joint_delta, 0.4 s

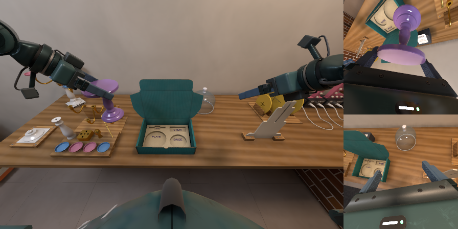R joints 51 74 -22 128 -101 79 27, 453 -286 324, 67 24 -70, 33 -94 0, 110. L joints 97 72 -72 116 105 -71 -3, 457 232 336, 43 -49 -76, 75 66 1, 109. Torso joints 408. Base. Head 0 41. Camera 114 1 523, 75 0 -66, 0 -100 0

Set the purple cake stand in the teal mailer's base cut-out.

R500501500500500499500500 L501500501500500500500494 B500510500
